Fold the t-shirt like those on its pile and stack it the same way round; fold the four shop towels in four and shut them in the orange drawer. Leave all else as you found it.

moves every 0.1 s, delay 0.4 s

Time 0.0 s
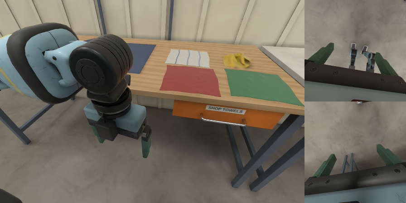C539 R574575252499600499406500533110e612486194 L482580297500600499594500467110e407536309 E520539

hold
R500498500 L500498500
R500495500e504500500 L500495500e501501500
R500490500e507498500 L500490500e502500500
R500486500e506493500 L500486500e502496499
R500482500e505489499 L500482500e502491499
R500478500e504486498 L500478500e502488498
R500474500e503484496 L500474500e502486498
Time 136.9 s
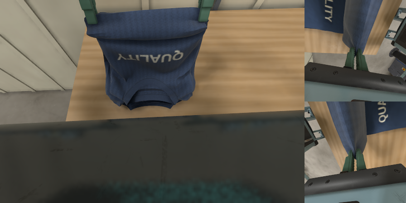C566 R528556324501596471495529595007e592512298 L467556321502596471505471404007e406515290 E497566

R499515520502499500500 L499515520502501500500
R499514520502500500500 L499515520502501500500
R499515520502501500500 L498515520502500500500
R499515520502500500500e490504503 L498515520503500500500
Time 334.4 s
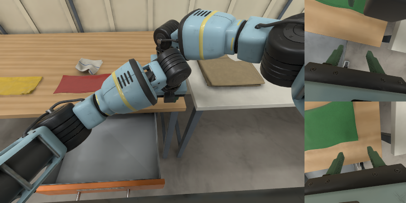C550 R512608363500600510600500505063e564535304 L513609336499595530600500504063e446578290 E497550

B530528500
B525524500
B519519500
B513512499
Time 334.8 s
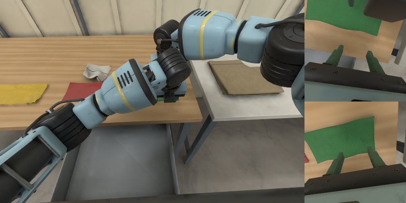C550 R512608363500600510600500505063e564535303 L513609336499595530600500504063e446578289 E497550

B506505500
hold
hold
hold
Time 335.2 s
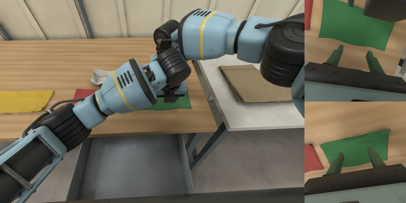C550 R512609363500600509600500505063e564535303 L513609336499595530600499504063e447578289 E497550

hold
hold
hold
hold
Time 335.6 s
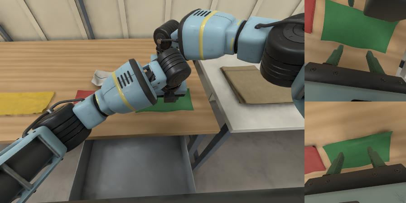C550 R512608363500600510600500505063e564535304 L513609336499595530600500504063e446578290 E497550

R501503501 L500503504
R501507502 L501506508
R502512503 L502510511
R502516504 L502514513500499500500
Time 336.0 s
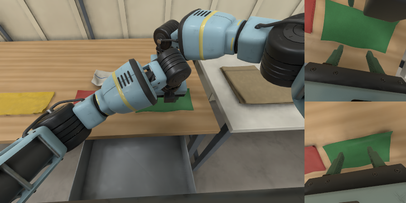C550 R512608363500600510600500505063e564535304 L513609336499595530600500504063e446578290 E497550

R502519504 L501518512
R501520503 L501520508
R501521501 L501521504500500500500
R500521500 L500520502
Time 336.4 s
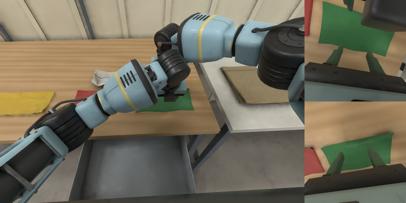C550 R512612364500600510600500505063e564537304 L514612340499595530600500504063e448578289 E497550

R500517500 L500516501
R500512500 L500512500
R500506500 L500506499
R500502500 L500502500
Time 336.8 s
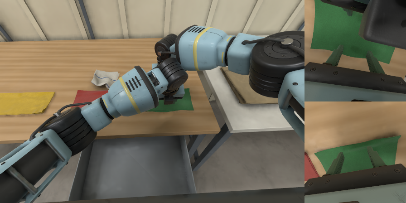C550 R513621365500600509600500505063e562543304 L514621343499596529600500505063e450580288 E497550

hold
R500500500
L500500500
R500501500 L500501500
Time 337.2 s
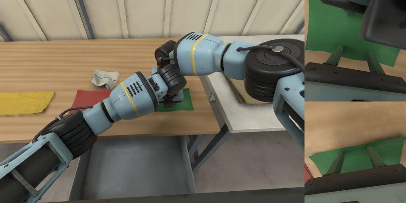C550 R513626365500600510600500505063e561547304 L514626343499596530600500505063e450583287 E497550

R500503500 L500503500
R500504500 L500504500
R500504500 L500504500
R500504500 L500504500
R500505500 L500504499500500500497
R500505500500499500497 L499505499500500500509
R500504500 L499505500
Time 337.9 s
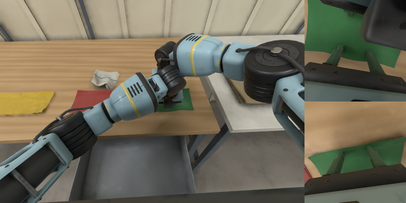C550 R513627365500600510600500505063e561547304 L514627343499595530600500505063e450583287 E497550

R500505500500500500490
hold
R502505500500500499510
hold
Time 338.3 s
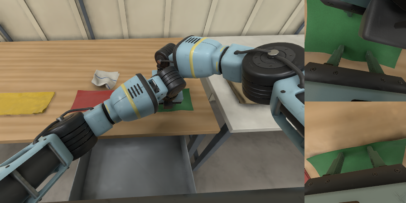C550 R513628365499600510600500506062e560548304 L514627344499595530600500505061e450584287 E497550

R501504500
hold
hold
hold
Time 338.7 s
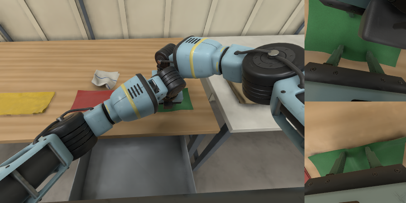C550 R513628365499599510600501506055e561549304 L514627344499595530600500505061e450584287 E497550

hold
R500504500500500499492 L499505500499500500493
L499504500
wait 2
R501505500500500499495 L500505500499500501495
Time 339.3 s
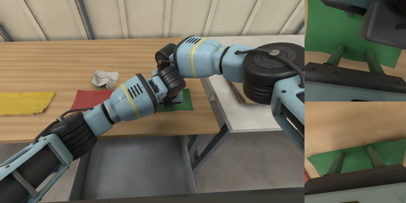C550 R513628365499599510600501505061e561548304 L514627344499595530600500505061e450584287 E497550

hold
R501504500 L499504500
hold
R501505500500500499494 L499505500500500500494
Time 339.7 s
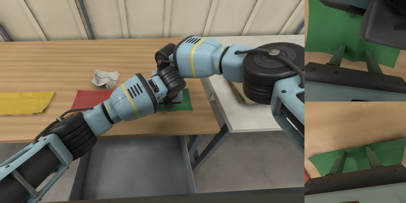C550 R513628365499599510600501505049e561548304 L514627344499595530600500505050e450584287 E497550

hold
hold
hold
R502504500499500499494 L499505500499499500494
hold
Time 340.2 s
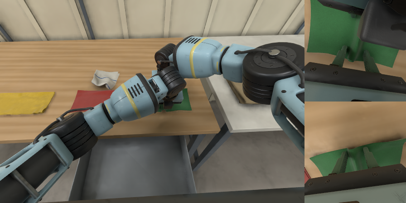C550 R512628365499599511600501505043e561548304 L514627344499595530600500505044e450584287 E497550

R501505500
L500504500
R501505500500500500495 L500505500499500501494
hold
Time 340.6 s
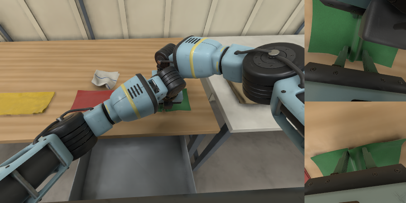C550 R513628365499599510600500505038e561548304 L514627344499595530600499506038e450584287 E497550

hold
L499504500
R502504500500500499494 L499505500499500500494
hold
hold
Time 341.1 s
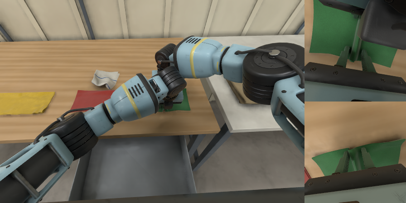C550 R512628365498599510600501505033e561548304 L514627344498595530600500506032e450583287 E497550

hold
R501505501500500499494 L499504500500500500495
hold
L499505500
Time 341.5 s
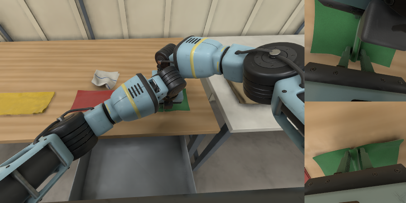C550 R513628365499599510600501505027e561548304 L514627344499595530600500505026e450583287 E497550

hold
R501504500500500500494 L499505500499500501493
hold
R501505500
hold
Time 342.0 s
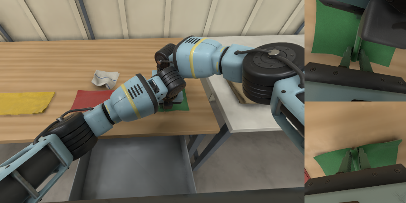C550 R513628365499599510600500505021e561548304 L514627344499595530600499505022e450584287 E497550

R501505500499500499494 L499505501499500500495
hold
hold
R500504500
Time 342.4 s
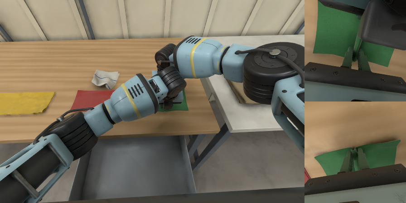C550 R513628365499599511600501505016e561548304 L514627344498595530600500505015e450584287 E497550

R500504500500500500494 L499505500500500500494
hold
R501506501
R501505501
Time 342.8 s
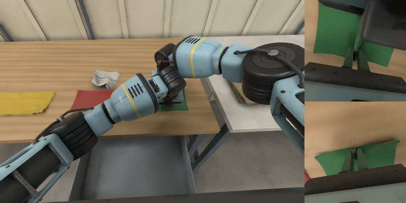C550 R513628365500599510600500505012e560548304 L514627344499595530600500505012e450583287 E497550

R501505500500500500495 L499505500499500501495
hold
R501506501
hold
R501505500
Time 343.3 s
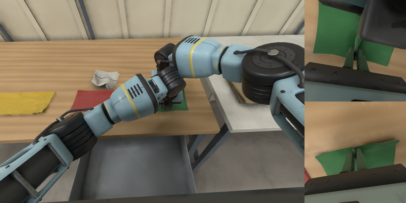C550 R513628365500599510600500505009e560548304 L514627344499595530600499505010e450584287 E497550

L500505500499500500490
hold
hold
R501501501499499500500 L499500500499498500500
R501495501499498500500 L499495499499497500500
